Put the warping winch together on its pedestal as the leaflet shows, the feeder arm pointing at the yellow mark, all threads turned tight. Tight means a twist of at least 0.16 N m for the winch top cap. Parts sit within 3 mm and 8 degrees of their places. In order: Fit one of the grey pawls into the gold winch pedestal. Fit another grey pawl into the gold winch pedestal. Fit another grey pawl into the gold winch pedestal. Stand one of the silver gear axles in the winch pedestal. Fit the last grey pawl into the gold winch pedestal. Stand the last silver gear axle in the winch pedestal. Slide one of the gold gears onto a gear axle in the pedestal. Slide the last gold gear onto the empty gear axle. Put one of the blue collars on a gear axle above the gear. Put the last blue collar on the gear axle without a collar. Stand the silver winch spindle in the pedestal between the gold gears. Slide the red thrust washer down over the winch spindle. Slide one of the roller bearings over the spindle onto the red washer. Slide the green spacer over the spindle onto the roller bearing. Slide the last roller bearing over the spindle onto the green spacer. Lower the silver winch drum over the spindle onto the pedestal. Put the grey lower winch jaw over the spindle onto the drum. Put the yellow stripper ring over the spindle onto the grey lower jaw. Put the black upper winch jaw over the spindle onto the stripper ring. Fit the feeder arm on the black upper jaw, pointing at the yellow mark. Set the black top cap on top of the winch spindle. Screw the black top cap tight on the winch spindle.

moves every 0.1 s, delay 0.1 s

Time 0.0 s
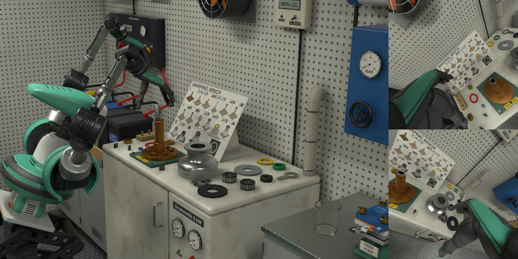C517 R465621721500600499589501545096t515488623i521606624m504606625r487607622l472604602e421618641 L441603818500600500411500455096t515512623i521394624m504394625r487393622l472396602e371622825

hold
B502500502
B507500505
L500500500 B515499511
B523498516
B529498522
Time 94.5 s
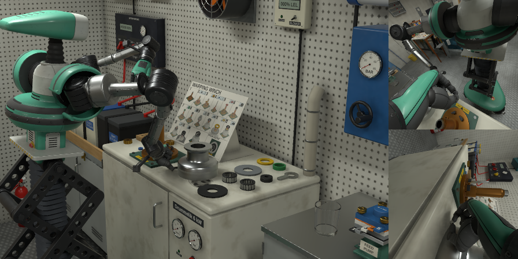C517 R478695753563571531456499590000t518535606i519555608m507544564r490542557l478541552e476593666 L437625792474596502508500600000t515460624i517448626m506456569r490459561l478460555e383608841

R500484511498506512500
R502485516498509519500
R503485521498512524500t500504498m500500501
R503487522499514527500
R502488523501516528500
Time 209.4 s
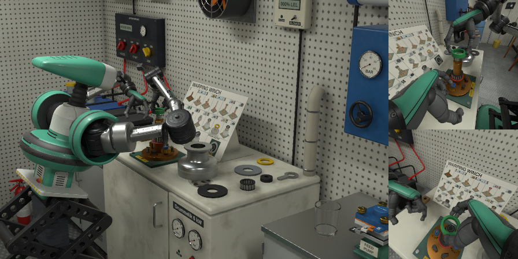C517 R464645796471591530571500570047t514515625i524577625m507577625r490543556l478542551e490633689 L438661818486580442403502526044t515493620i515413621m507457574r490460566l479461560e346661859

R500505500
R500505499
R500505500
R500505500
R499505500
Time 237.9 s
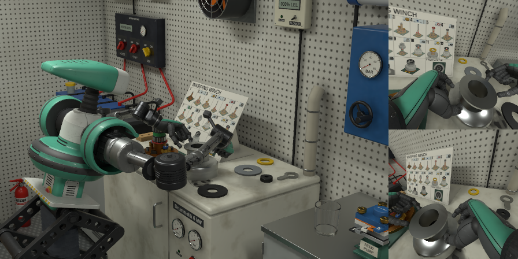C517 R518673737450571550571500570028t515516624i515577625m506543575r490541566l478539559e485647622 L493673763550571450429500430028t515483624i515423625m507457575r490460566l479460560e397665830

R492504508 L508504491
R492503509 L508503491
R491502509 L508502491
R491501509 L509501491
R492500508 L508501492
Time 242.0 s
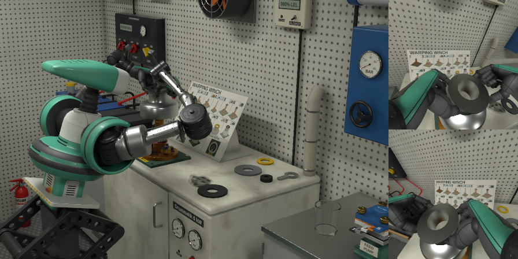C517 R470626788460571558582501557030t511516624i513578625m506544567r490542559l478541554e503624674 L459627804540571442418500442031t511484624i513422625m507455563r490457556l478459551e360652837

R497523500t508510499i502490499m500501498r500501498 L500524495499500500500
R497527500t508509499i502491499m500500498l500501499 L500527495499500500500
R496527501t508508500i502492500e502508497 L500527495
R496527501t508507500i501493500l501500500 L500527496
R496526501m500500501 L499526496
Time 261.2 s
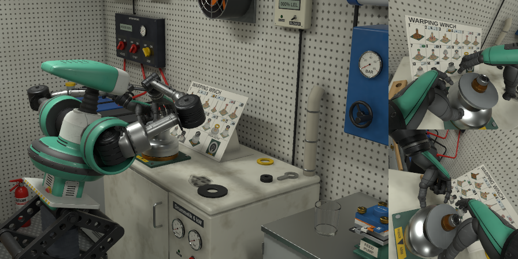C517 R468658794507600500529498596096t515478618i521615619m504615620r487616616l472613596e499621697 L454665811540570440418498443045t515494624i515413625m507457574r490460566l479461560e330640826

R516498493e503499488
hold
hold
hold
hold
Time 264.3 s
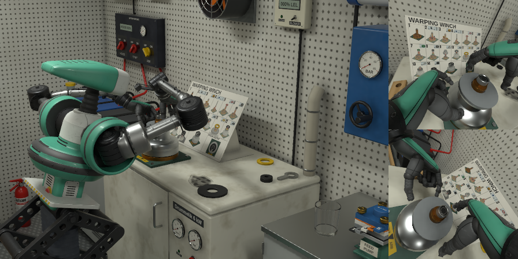C517 R477657790507600499533498594096t516489623i523604624m506605625r490540566l479539560e501622691 L454665811540570440418498443045t515494624i515413625m507457574r490460566l479461560e330640826

R558506474501512501500t500503500m500495500e508510466
R563508476500513501500t500504500i500498500m500499500l500500499e506510467
R564509478500513501500t500500499i501500500m500498500l500501500e504509471
R565512481501514501500t500503501i500498500m500497500
R565514484501514501500t500498500i500501500m500499500
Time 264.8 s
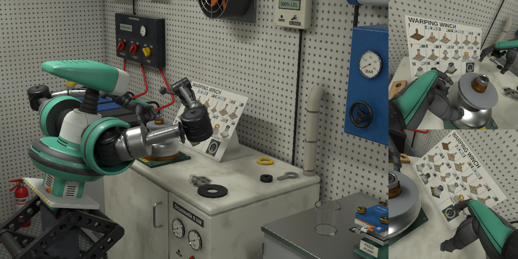C517 R505661779505600499551498586087t515497625i523598626m506600625r490540566l479539559e504627675 L454665810540570440418498443045t515494624i515413625m507457574r490460566l479461560e330640826

R565517488501513501500
R565518492501512501500l500499500
R564521496501512500500
R563523501501511500500e502508515
R562526506501511500500
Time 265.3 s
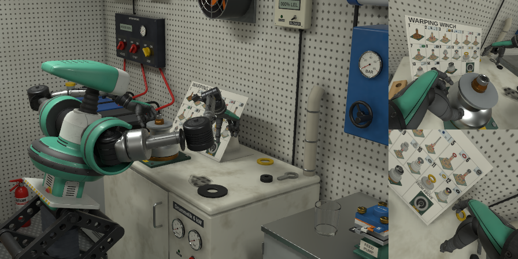C517 R538669773502600500569498572088t515495625i524599626m506598625r490540566l478539560e506634672 L454665810540570440418498443045t515494624i515413625m507457574r490460566l479461560e330640826

R561527510501510500500
R558530514501509499500
R554531517501507499500
R546529517501506499500
R535524515501504499500
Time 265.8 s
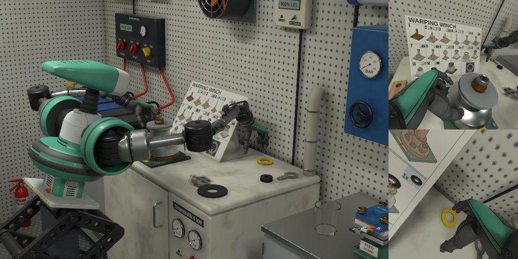C517 R568684777501600501580499560088t515495625i524599626m506598625r490540566l478539560e505641688 L454665810540570440418498443045t515494624i515413625m507457574r490460566l479461560e330640826

R519513510
hold
hold
R499499501500500499500
hold
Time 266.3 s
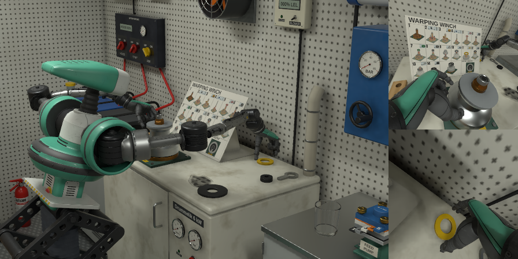C517 R577691781501600501582498557088t515495625i524599626m506598625r490540566l478539560e502645701 L454665810540570440418498443045t515494624i515413625m507457574r490460566l479461560e330640826

R500501501
R500502501
R500504501
R500505501
R500506500
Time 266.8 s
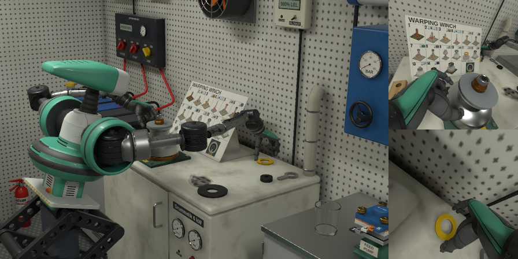C517 R577692781502600501582498557088t515495625i524599626m506598625r490540566l478539560e502645702 L454665810540570440418498443045t515494624i515413625m507457574r490460566l479461560e330640826

R500506500
R500506499
R500505499
R500505500
R500505500
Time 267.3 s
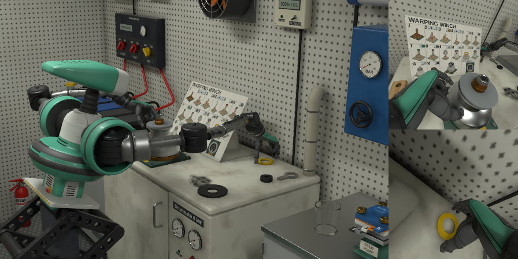C517 R577695781502600501582498557088t515495625i524599626m506598625r490540566l478539560e502647702 L454665810540570440418498443045t515494624i515413625m507457574r490460566l479461560e330640826

R500506500
R500505500
R500499500
hold
hold
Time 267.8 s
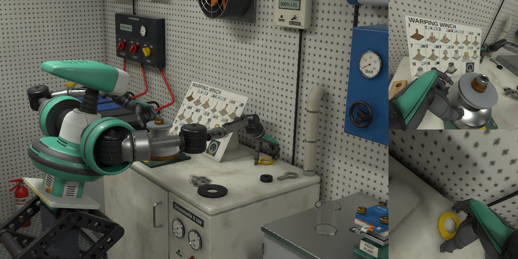C517 R577697781502600501582498557088t515495625i524599626m506598625r490540566l478539560e501647702 L454665810540570440418498443045t515494624i515413625m507457574r490460566l479461560e330640826

R500500500
Rt500501500
hold
Rm500499500
Rt500505500i500496500m500495500
hold
Rt500505500i500496500m500495500
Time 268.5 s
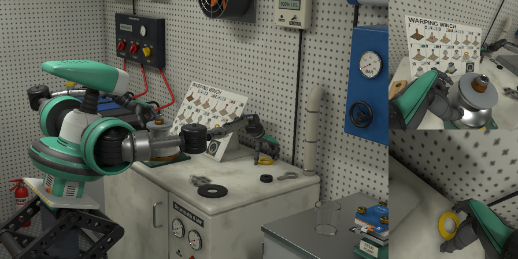C517 R577697781502600501582498557086t515496624i523597626m506597625r490540566l478539560e502647702 L454665810540570440418498443045t515494624i515413625m507457574r490460566l479461560e330640826

Rt500505500i500496500m500495500
Rt500505500m500495500
Rt500506500i500497500m500495500
Rt500506500i500496500m500495500
Rt500506500m500495500
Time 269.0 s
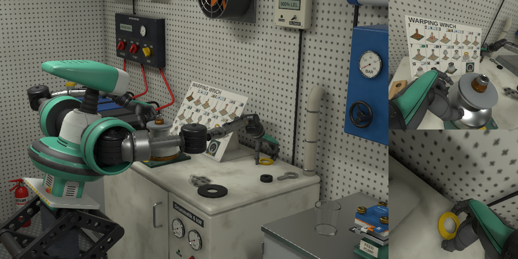C517 R577696781502600501582498557072t515502624i523591626m506588625r490540566l478539560e502647702 L454665810540570440418498443045t515494624i515413625m507457574r490460566l479461560e330640826

R500500500t500501500i500496500m500499500
Ri500496500
hold
Rt501505501i500501500m500498500
Rt501509501i500499500m500497500r500500497l501501498
hold
Rt500507500r500500497l501500497
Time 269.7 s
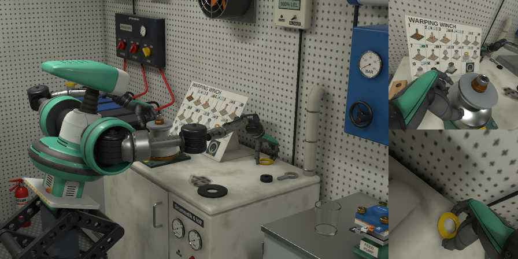C517 R577696781502600501582498557067t515505625i524587626m506587626r490540564l479539558e502647702 L454665810540570440418498443045t515494624i515413625m507457574r490460566l479461560e330640826

R500500500m500496499r500500497l500500498
R500499500l500500498
R500496499r500501497l500500498
R500490497
R497483494l500501498
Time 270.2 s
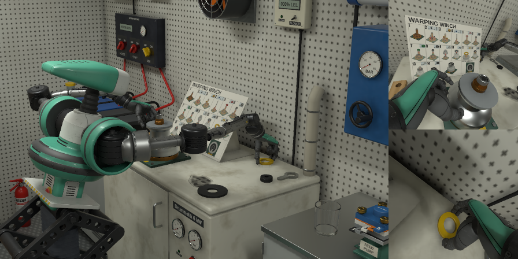C517 R577696781502600501582498557067t515505624i524587626m506587625r490541560l479540555e502647702 L454665811540570440418498443045t515494624i515413625m507457574r490460566l479461560e330640826

R486479488500497500500
R473476482500494500500
R460471480500491500500
R450467483500489500500e506485451
R444466488500488501500e502484460
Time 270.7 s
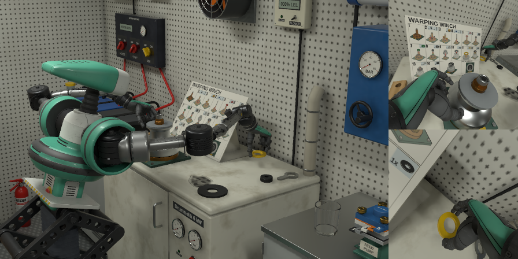C517 R566684774503600501576497564067t515505624i524587626m506587625r490541559l478540553e506643685 L454665810540570440418498443045t515494624i515413625m507457574r490460566l479461560e330640826

R442466493499488501500
R442467498499488501500
R442466502499488501500
R442466506499488501500
R441467510499489501500e497483501
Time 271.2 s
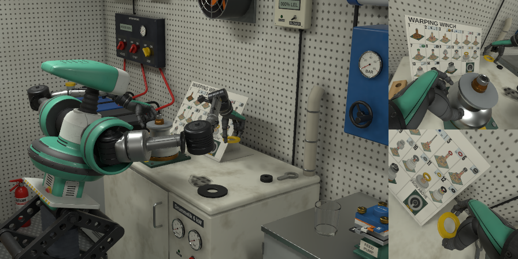C517 R537667772503600502562497578067t515505624i524587626m506587625r490541559l478540553e506636671 L454665810540570440418498443045t515494624i515413625m507457574r490460566l479461560e330640826

R441468513500489501500
R441469515500489501500
R441470517500489501500
R441473518499489501500
R441475519500490501500e494482525
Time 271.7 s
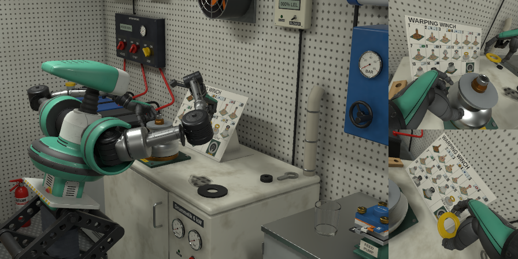C517 R508651780502600502546497589067t515505624i524587626m506587625r490541559l478540553e505629675 L454665810540570440418498443045t515494624i515413625m507457574r490460566l479461560e330640826

R440478520500491501500e491480525
R439480520500491500500
R440485520500491500500
R443492520500492500500
R450500519500494501500
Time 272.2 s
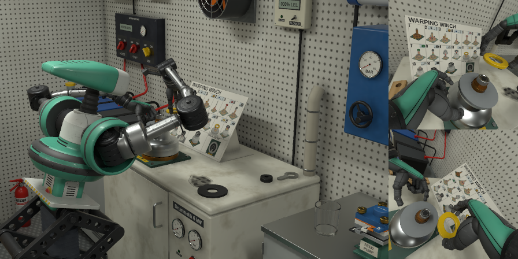C517 R479642790502600502532498595067t515505624i524587626m506587625r490541559l478540553e500620688 L454665810540570440418498443045t515494624i515413625m507457574r490460566l479461560e330640826

R462508516500496501500
R476511512
R489509507500499500500
hold
R500500500
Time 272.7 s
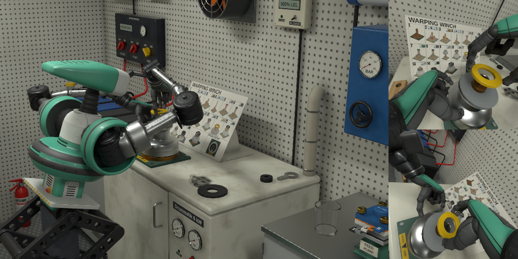C517 R464645796501600502527498596067t515505624i524587626m506587625r490541559l478540553e497619699 L454665811540570440418498443045t515494624i515413625m507457574r490460566l479461560e330640826

hold
hold
R500501499501500501500
R500503498e502500495
R501504498501500502500
R501504497501500502500
